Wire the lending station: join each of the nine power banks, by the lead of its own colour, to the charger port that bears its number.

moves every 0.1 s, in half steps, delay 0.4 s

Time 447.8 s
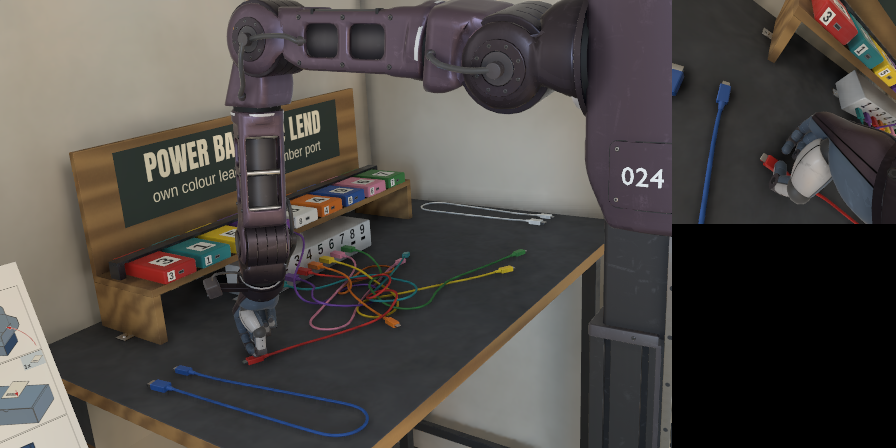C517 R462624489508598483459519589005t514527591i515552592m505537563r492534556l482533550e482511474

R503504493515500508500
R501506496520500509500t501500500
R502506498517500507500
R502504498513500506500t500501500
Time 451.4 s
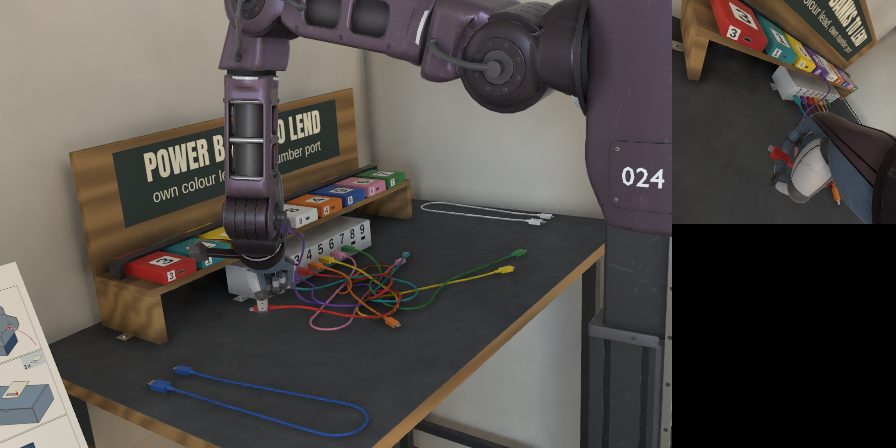C517 R467608495500600500509500600002t514529590i517549592m505538553r492535547l482535543e483500471

R507482517500536500500
R505482517500534498500
R504482516500534498500
R504484512500530500500t503510494
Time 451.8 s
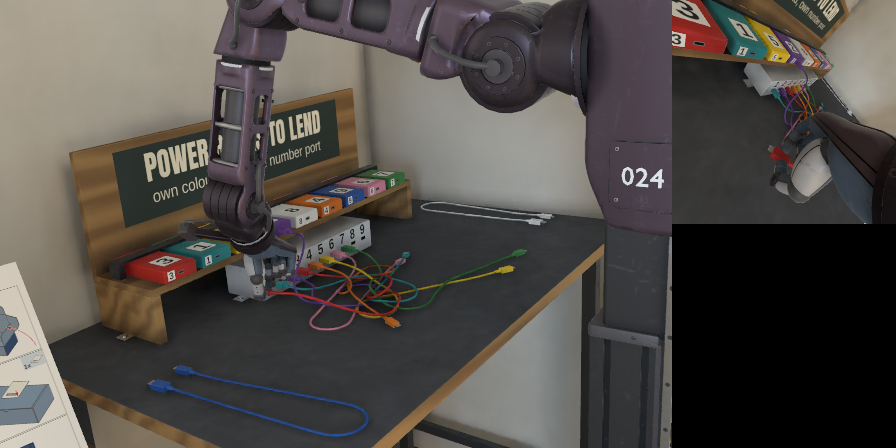C517 R468604499500600500536500593002t514529590i517549592m505538553r491536547l482535543e484497471

R505488507500520500500
R503492506500512500500
R502496502
hold
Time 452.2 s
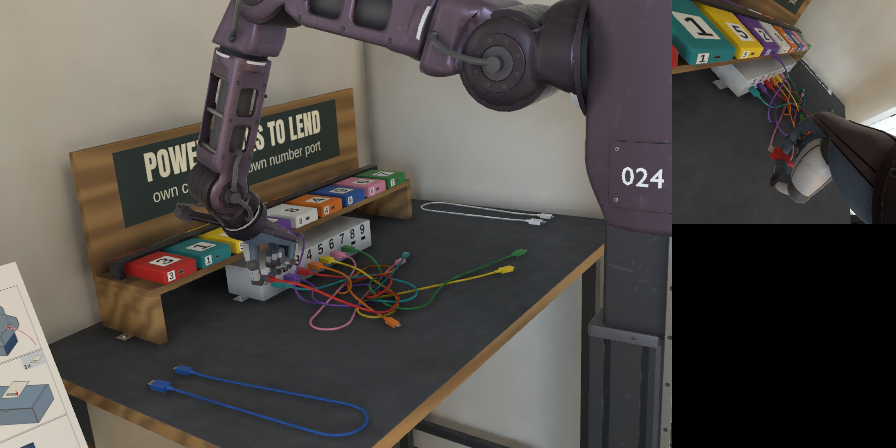C517 R468600503500600500557500582002t515529590i517549592m505538553r491536547l482535543e485497473

hold
hold
hold
B501499500
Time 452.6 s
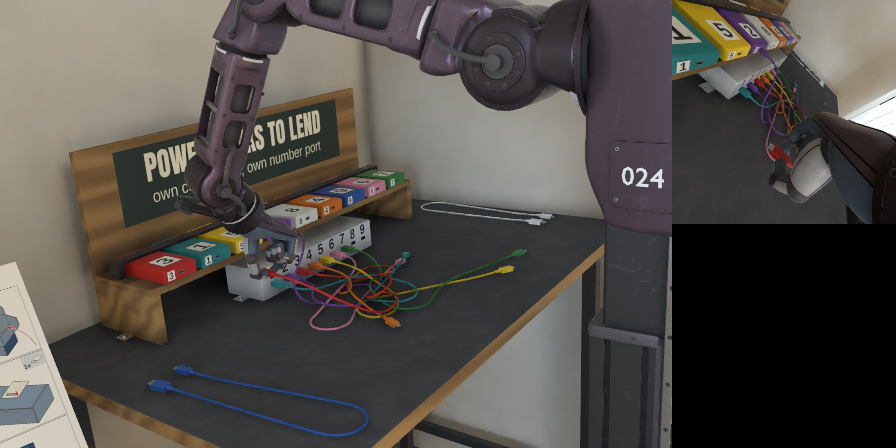C517 R469599504500600500562500579002t516529590i517549592m505538553r491536547l482535543e485497473

B507492500
B516481500
B524472500
B526470500
B520477500
hold
